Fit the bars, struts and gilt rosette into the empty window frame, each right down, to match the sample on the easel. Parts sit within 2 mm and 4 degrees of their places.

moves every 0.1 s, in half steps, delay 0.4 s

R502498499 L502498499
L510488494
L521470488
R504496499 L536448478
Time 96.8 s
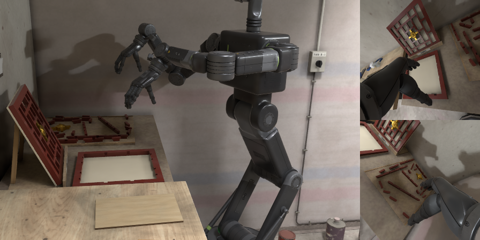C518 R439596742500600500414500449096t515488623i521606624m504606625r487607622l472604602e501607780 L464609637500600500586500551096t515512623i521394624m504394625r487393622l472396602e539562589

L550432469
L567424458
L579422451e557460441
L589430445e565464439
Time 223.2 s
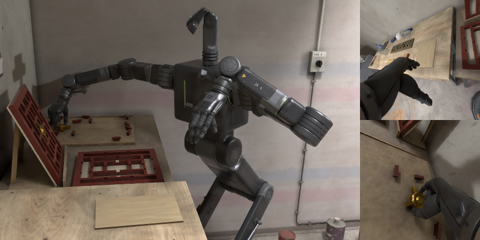C518 R358661710500600500462500408031t515515624i515577626m506544574r490540566l479539560e437595747 L522609546500600500569500572096t515512623i521394624m504394625r487393622l472396602e602597532

Rt502522496i503478495m500500497r500500497l501500497
R502496498i503478495m500500497l500500498
R502492498m500500497r500500497l500500498
R502480498
R500464498m500500497r500500497l500501498
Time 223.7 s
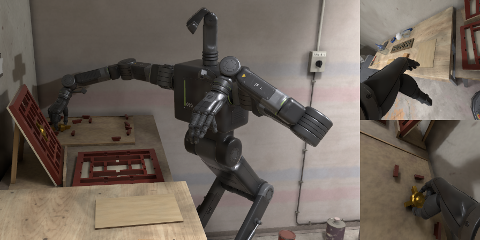C518 R358661710500600500462500408028t515517624i515576625m506544571r490540563l479540556e437595747 L522609546500600500569500572096t515512623i521394624m504394625r487393622l472396602e602597532

R513450482500494500500
R534444453500484500500m500500497r499501498l500501498e516506511
R559448422500474500500e518508513
R573458401502468500500e512506510
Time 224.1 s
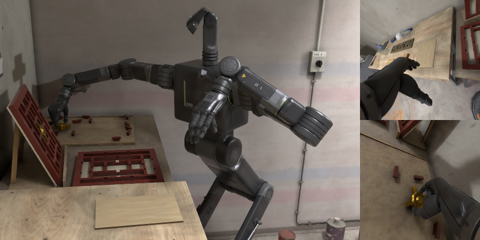C518 R358659710500600500462500408027t515517624i515576625m506544567r491540559l479540554e438595748 L522609546500600500569500572096t515512623i521394624m504394625r487393622l472396602e602597532

R580470395502466500500m500501498r500501499l500501499e504500504
R584478389502464498500e496498496
R586484389502462498500e488496490
R586488387502462498500r500502499
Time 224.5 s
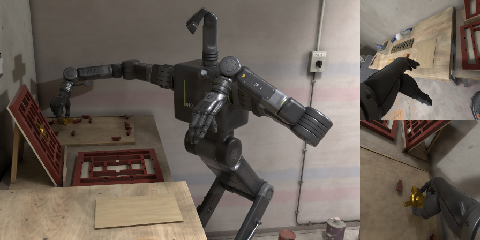C518 R365649700500600500473500404027t515517624i515576625m506544564r490541557l478541552e440596750 L522609546500600500569500572096t515512623i521394624m504394625r487393622l472396602e602597532

R584490387502464500500
R584492389500464500500
R584494389500462500500
R586496389500462498500
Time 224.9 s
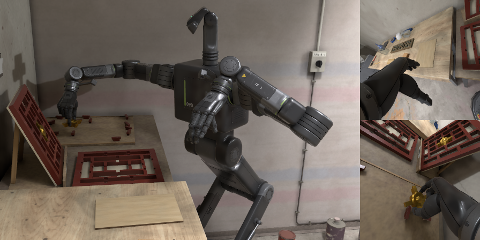C518 R382645679499600502497502400028t515517624i515576625m506545562r490542556l478542551e440596750 L522609546500600500569500572096t515512623i521394624m504394625r487393622l472396602e602597532

R584496389502464500500
R586498389502464500500
R586500389500462500500
R586502389500462500500e439478408
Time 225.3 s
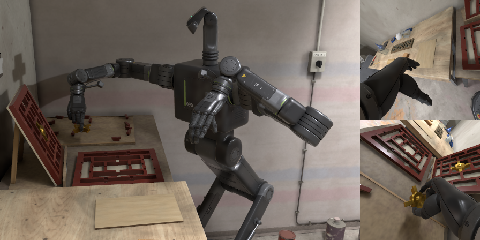C518 R398644658498600503522503402028t515517624i515576625m506545562r490543556l478542551e434593744 L522609546500600500569500572096t515512623i521394624m504394625r487393622l472396602e602597532

R584504389500464500500e442474394
R584504389500464500500e448476384
R584510393500464500500e456484373
R586514391500462500500e463488361
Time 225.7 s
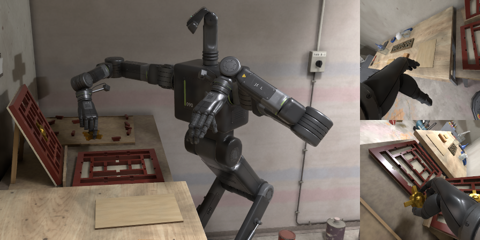C518 R415644636498600504545504411028t515517624i515576625m506545562r490543556l478542551e423590731 L522609546500600500569500572096t515512623i521394624m504394625r487393622l472396602e602597532

R581520399500466502500
R573524407500468502500
R558530430500476500500
R535536457500486500500
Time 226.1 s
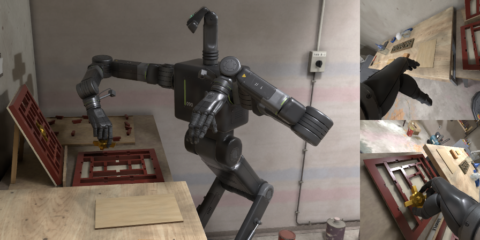C518 R431646615496600504566506425028t515517624i515576625m506545562r490543556l478542551e412585709 L522609546500600500569500572096t515512623i521394624m504394625r487393622l472396602e602596532

R513530484498494500500
R502516498
hold
hold
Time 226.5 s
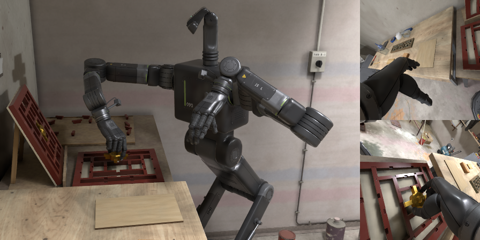C518 R444651598495600505579507439028t515517624i515576625m506545562r490543556l478542551e409586684 L522609546500600500569500572096t515512623i521394624m504394625r487393622l472396602e602597532

hold
hold
hold
hold
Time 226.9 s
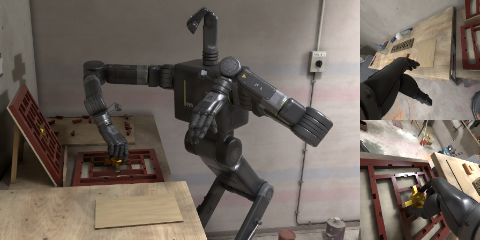C518 R445655597495600504580506441028t515517624i515576625m506545562r490543556l478542551e409588680 L522609546500600500569500572096t515512623i521394624m504394625r487393622l472396602e602597532

R500498504498500500500
R498500506
R498506506e500498504
R500512504
R504512500
R506510498498500498500
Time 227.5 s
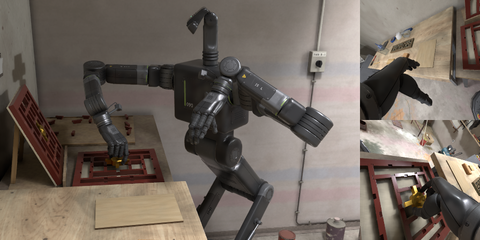C518 R445655597495600503580506441028t515517624i515576625m506545562r490543556l478542551e409588681 L522609546500600500569500572096t515512623i521394624m504394625r487393622l472396602e602597532

R502510498494500494500
R498512502492500490500
R496510504494498492500
R498506504498494496500
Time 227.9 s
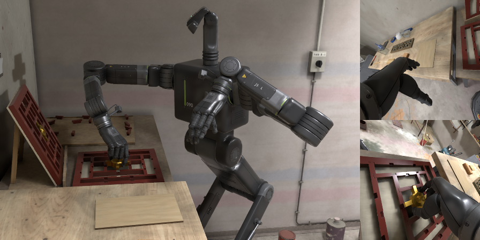C518 R445657598495600503580506441028t515517624i515576625m506545562r490543556l478542551e409589681 L522609546500600500569500572096t515512623i521394624m504394625r487393622l472396602e602596532

R500502502500488500500
R500500502500484500500
R500498500500482500500
R500498502500484500500
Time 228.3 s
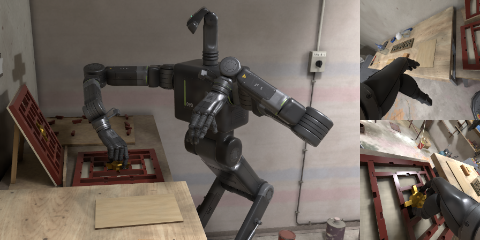C518 R445659597500600499581499441028t515517624i515576625m506545562r490543556l478542551e408592683 L522609546500600500569500572096t515512623i521394624m504394625r487393622l472396602e602597532

R500500502500498500500
R500502502500514500500t499522495
R500502502500522500500
R500500502500522500500e498486514
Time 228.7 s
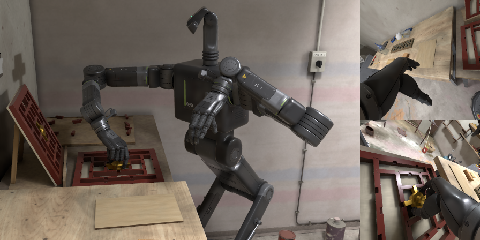C518 R445659597500600499586499450028t517517624i515576625m506545562r490543556l478542551e409593681 L522609546500600500569500572096t515512623i521394624m504394625r487393622l472396602e602597532

R500500502500518500500
R500500502500514500500
R502502502500498500500
R502506502500484500500
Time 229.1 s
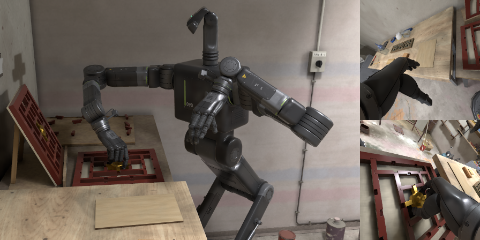C518 R445660597500600499582500443028t515517624i515576625m506545562r490543556l478542551e409593682 L522609546500600500569500572096t515512623i521394624m504394625r487393622l472396602e602597532

R502508502500484500500
R500506500
hold
hold
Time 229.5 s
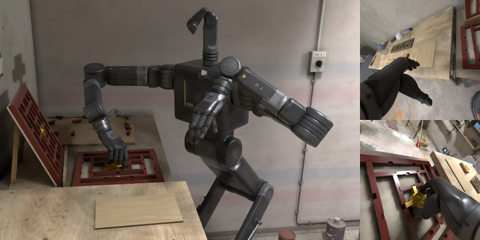C518 R445660598500600499580500439028t513517624i516576625m506545562r490543556l478542551e408592684 L522609546500600500569500572096t515512623i521394624m504394625r487393622l472396602e602597532

R500502502
hold
hold
Rt501511498i501489498
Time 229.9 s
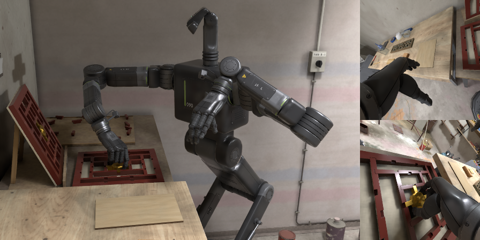C518 R445661598500600499583500444028t515517624i515576625m506545562r490543556l478542551e408593682 L522609546500600500569500572096t515512623i521394624m504394625r487393622l472396602e602597532

R500500502t500499500i500499500
Ri500501500
R500498502t500499500i500502500
Rt500499500i500502500
R500496502t500498500i500502500
R500492502t500493500i500506500m500499504r500498504l500499503
R500484502t501494500m500499506
R500474500t501496500m500500506r500498507l501498506
R500466500m500500506r500500504l500499503
R500474500m500500506r500500504l500500503
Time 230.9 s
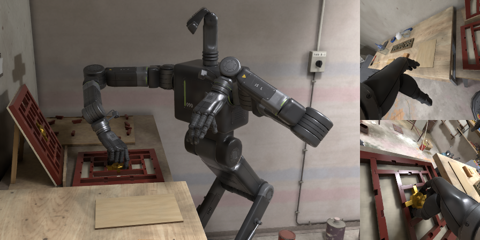C518 R445661598500600499583500444033t514514624i515579625m506545562r490543556l478542551e408593682 L522609546500600500569500572096t515512623i521394624m504394625r487393622l472396602e602597532

Rl500500502
Rt500501500r500500502
R500498502m500500501r500500502
Rl501500501
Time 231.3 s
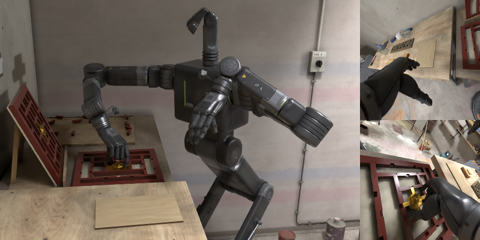C518 R445656598500600499583500444040t515509624i515584625m506544571r490541563l478540556e408592683 L522609546500600500569500572096t515512623i521394624m504394625r487393622l472396602e602597532

R500498504500498500500t500505500i500494500r500499501l501499501
Rt500511500i500489500
R499488526500496500500t500511500i500488500
R498466560500492500500t500510500i500490500e502482554
R497452598500486500500t500507500i500495500e505478594
R498456622500484500500t500502500i500496500e514484614
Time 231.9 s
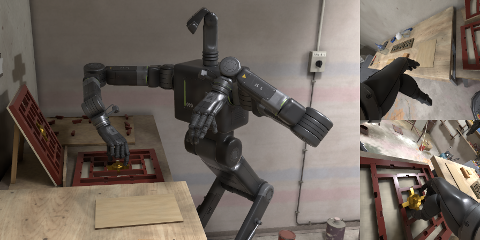C518 R445656598500600499583500444038t515510624i515583625m506544574r490541566l479540559e408591683 L522609546500600500569500572096t515512623i521394624m504394625r487393622l472396602e602597532

R499470636500482500500t500503500
R497476640500480500500t500504499i500494499
R497484640502480500500t500501500i499500500
R497488638504480500500
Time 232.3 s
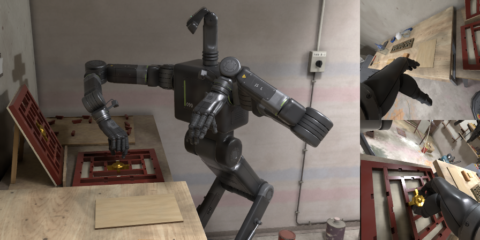C518 R445650607500600499585500448019t515523624i515570626m506544574r490540566l479539559e409588692 L522609546500600500569500572096t515512623i521394624m504394625r487393622l472396602e602597532

R499492638504480498500i500502500
R499496638502480498500
R497502638502480500500
R497506640502480500500e594518601
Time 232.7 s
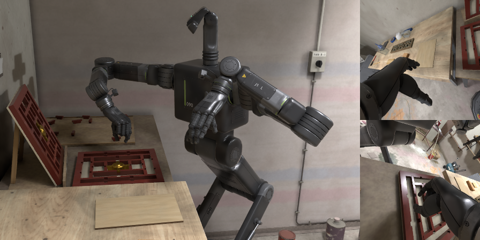C518 R444646634499600498591500459014t515526624i515566625m506544574r490540566l479539559e415589717 L522609546500600500569500572096t515512623i521394624m504394625r487393622l472396602e602597532

R497510640504478500500e597520589
R497514640504480500500e605520578
R496522628504480500500e598514565
R498532610502484500500
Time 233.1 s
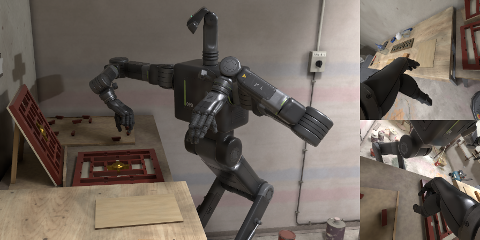C518 R444645661500600498596500471016t515525624i515568625m506544574r490540566l479539559e430592740 L522609546500600500569500572096t515512623i521394624m504394625r487393622l472396602e602597532

R497538580504488500500
R498538546
R499530516504496500500
R498516504
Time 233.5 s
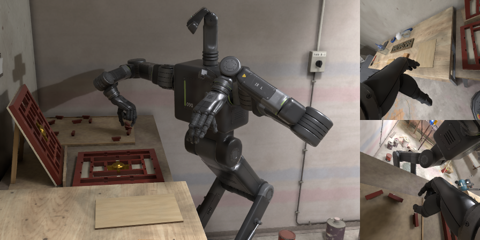C518 R443648687500600499599500484016t515525624i515568625m506544574r490540566l479539559e450595756 L522609546500600500569500572096t515512623i521394624m504394625r487393622l472396602e602597532

hold
R500500498500500500500
hold
hold
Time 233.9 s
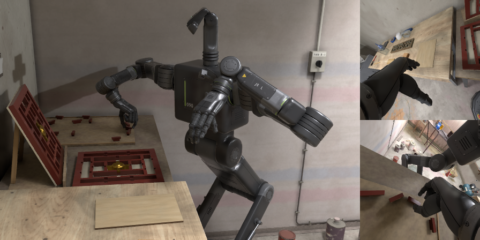C518 R443655698500600500599500489016t515525624i515568625m506544574r490540566l479539559e457595760 L522609546500600500569500572096t515512623i521394624m504394625r487393622l472396602e602597532

R498498498
hold
R498498496
R498498494
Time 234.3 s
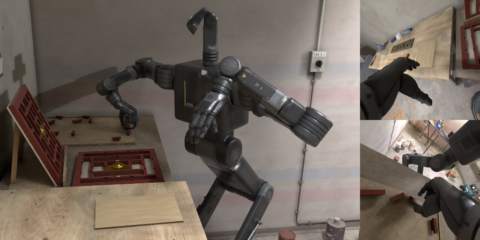C518 R443656698500600500599500490016t515525624i515568625m506544574r490540566l479539559e457595760 L522609546500600500569500572096t515512623i521394624m504394625r487393622l472396602e602597532

hold
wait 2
R496514498t500505500i500497500
R496528496i500496500
R496528496t500505500
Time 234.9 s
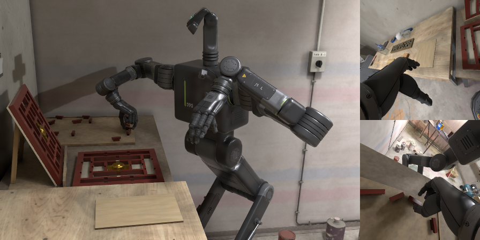C518 R443656698500600500599500490016t515525624i515568625m506544574r490540566l479539559e457595760 L522609546500600500569500572096t515512623i521394624m504394625r487393622l472396602e602597532

R498516498t500504500i500496500
R500506498t500504500i500496500
Rt500504500i500496500
Rt499504500i500496500
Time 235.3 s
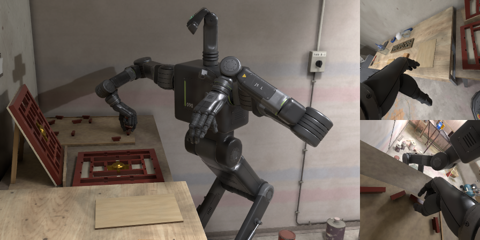C518 R442659698500600500599500490010t515529624i516565625m506544574r490540566l479539559e456595759 L522609546500600500569500572096t515512623i521394624m504394625r487393622l472396602e602597532

Rt499504500i500496500
Rt500505500i501495500
Rt500503499i500497499
Rt501507497i501493497m500500498r500500498l500501499
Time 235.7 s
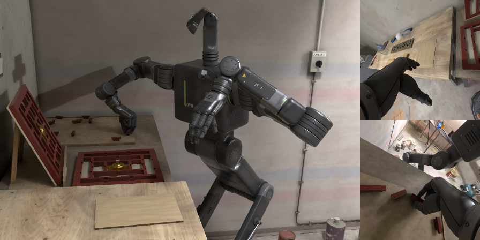C518 R442661698500600500599500490003t516534624i516561625m506544574r490540566l479539559e455594759 L522609546500600500569500572096t515512623i521394624m504394625r487393622l472396602e602597532

Rt501512495i502488495m500500497r500500497l500500497
R500494498m500500497r500500497
R500488498m500500497r500500497l501500497
R500474498m500500497r500500497e508510504
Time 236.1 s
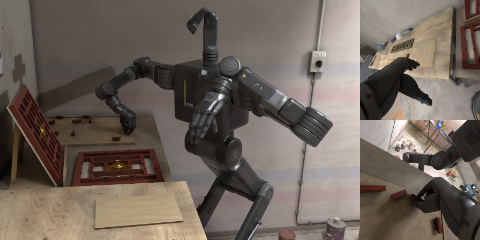C518 R442661698500600500599500490001t515535625i516559626m506544574r490540566l479539559e455594759 L522609546500600500569500572096t515512623i521394624m504394625r487393622l472396602e602597532

R498460494t502512496m500500497r500500497l501501498
R499444466498498500500m500500497r500500497l500501498
R498440434498494502500
R499448400496492502500m500500497r500501497l500500498
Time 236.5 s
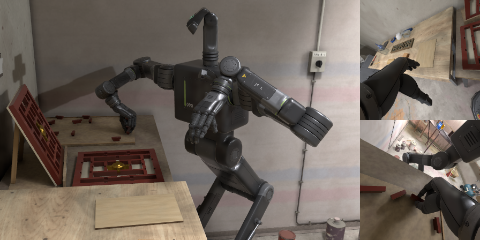C518 R442659698500600500599500490000t515536624i516558625m506544570r490540562l479539556e455594759 L522609546500600500569500572096t515512623i521394624m504394625r487393622l472396602e602597532

R498462380496492504500
R499474368494492504500m500500497l500501498
R499482366492490504500
R499488366492490502500m500501498r499501499
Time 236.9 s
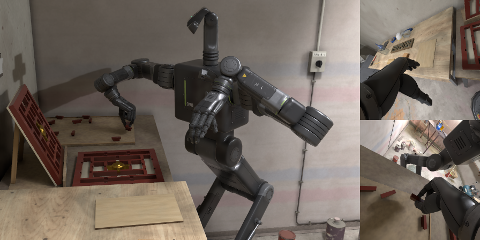C518 R442649690499600499600501492000t515536624i516558625m507544567r490540559l479540553e452595757 L522609546500600500569500572096t515512623i521394624m504394625r487393622l472396602e602597532

R499494366492490504500
R499500364492490504500e420476375
R499504366492492504500r500502499l500501500
R497510368492492504500
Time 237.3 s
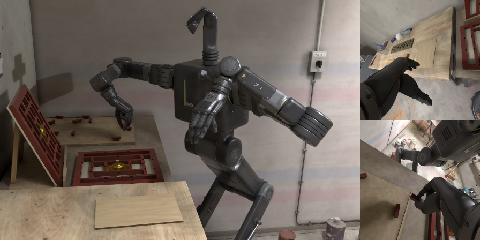C518 R442644665496600495600504498000t515536624i516558625m507544564r491541557l479541551e431592742 L522609546500600500569500572096t515512623i521394624m504394625r487393622l472396602e602597532

R500516370490492504500
R500528380492490504500
R498536398492492502500
R498542434
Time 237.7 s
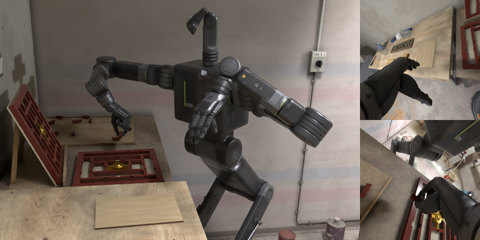C518 R442644639494599491600506504000t515536624i516558625m507545563r490543556l478542551e415588717 L522609546500600500569500572096t515512623i521394624m504394625r487393622l472396602e602597532

R497542468496498502500
R498528494
hold
R500500502
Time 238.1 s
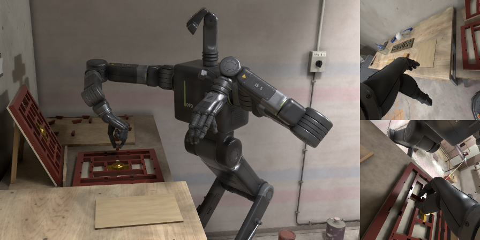C518 R442650617493599487599508510000t515536624i516558625m507545563r490543556l478542551e409588694 L522609546500600500569500572096t515512623i521394624m504394625r487393622l472396602e602597532

hold
hold
hold
hold
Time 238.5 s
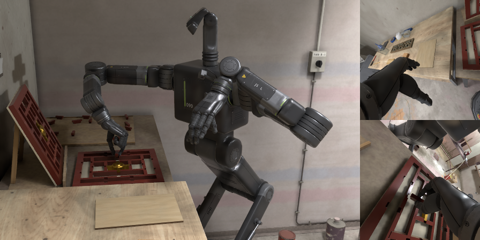C518 R442655615493599486599509510000t515536624i516558625m507545563r490543556l478542551e408591689 L522609546500600500569500572096t515512623i521394624m504394625r487393622l472396602e602597532

R502500504
hold
hold
R500498502
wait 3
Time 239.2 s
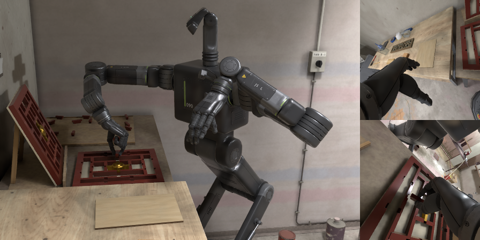C518 R442655615492599485599509510000t515536624i516558625m507545563r490543556l478542551e408591690 L522609546500600500569500572096t515512623i521394624m504394625r487393622l472396602e602597532

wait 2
R498498500498500502500
R496498500496502504500
R498504500
R500512502
R500512506502500500500e500498500
R498508506504500500500
R498508502510500502500
